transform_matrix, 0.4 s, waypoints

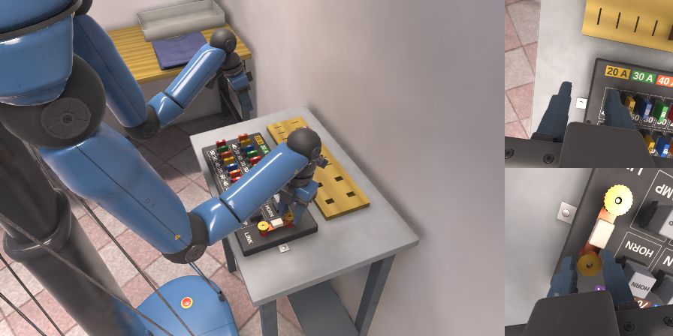R 436 -89 70, -14 0 -99, -54 83 8, 32. L 466 330 147, 21 0 -98, 0 -100 0, 40. Base. Camera 188 -635 806, 20 70 -69, 94 -34 -7
right matrix: -0.827 -0.545 -0.141 0.436 -0.550 0.835 -0.001 -0.089 0.118 0.077 -0.990 0.070; gripper: 0.032
left matrix: 0.977 -0.002 0.211 0.466 -0.003 -1.000 0.001 0.330 0.211 -0.002 -0.977 0.147; gripper: 0.040
base: 0.000 0.000 0.000

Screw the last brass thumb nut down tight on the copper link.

right matrix: -0.546 -0.826 -0.138 0.435 -0.834 0.551 0.000 -0.089 0.076 0.115 -0.990 0.071
